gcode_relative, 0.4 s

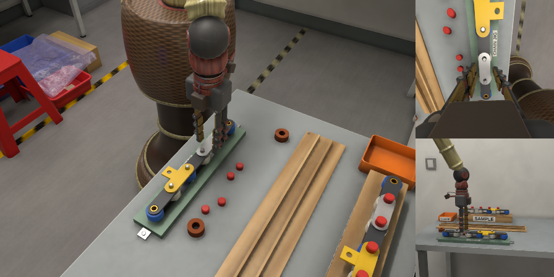R 298 -461 854, 0 0 -100, -98 19 0, 41. Base. Camera 531 -1027 1481, -27 64 -72, 93 37 -1

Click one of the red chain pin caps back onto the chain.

G91 G1 X39.8 Y-1.3 Z17.0
